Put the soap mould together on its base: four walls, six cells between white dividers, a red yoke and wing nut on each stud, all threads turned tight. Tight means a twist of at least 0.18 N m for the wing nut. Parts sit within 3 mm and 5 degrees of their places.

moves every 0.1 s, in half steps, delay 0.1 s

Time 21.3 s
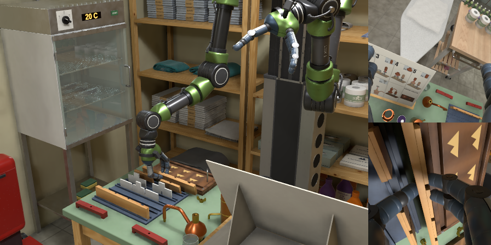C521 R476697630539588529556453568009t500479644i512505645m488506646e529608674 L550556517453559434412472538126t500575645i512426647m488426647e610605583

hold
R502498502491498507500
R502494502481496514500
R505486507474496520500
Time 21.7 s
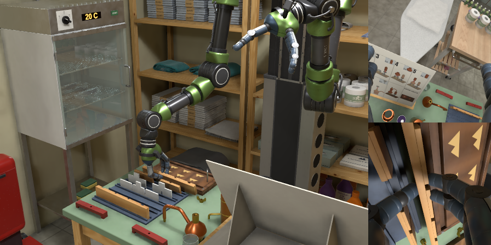C521 R476697630537589527557456569009t500479644i512505645m488506646e530608675 L550556517453559434412472538126t500575645i512426647m488426647e610605583

R507476509470498521500
R509466511470500519500
R511460511472500515500
R515460513477500512500
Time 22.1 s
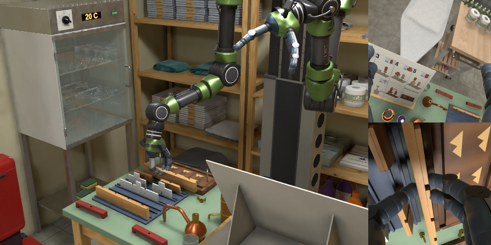C521 R477693631526596511560475576009t500479644i512505645m488506645e541609683 L550556518453559434412472538126t500575645i512426647m488426647e610605583

R518468518481500510500
R524480522
R526490525
R526500523
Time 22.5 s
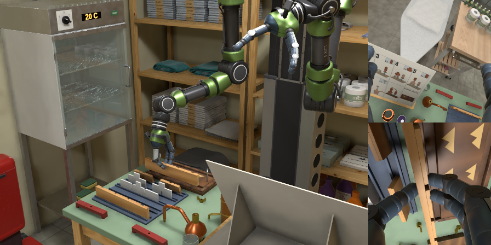C521 R480688634520598501561486578009t500479644i512505645m488506645e551609689 L550556517453559434412472538126t500575645i512426647m488426647e610605583

R522508520
R517512516
R511514511
hold
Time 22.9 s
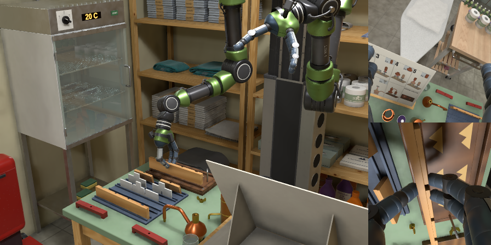C521 R484689637520598501561486578009t500479644i512505645m488506645e555608691 L550556517453559434412472538126t500575645i512426647m488426647e610605583

R504504504
hold
hold
hold
